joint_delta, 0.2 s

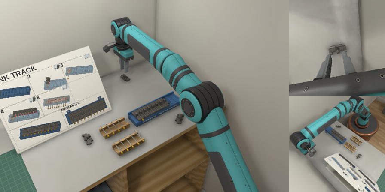R joints -14 40 49 0 91 86, 1003 235 67, 0 0 -100, 95 31 0, 28. Camera -109 496 824, 73 -24 -64, -32 -95 0

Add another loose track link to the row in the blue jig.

R499501502499495501500
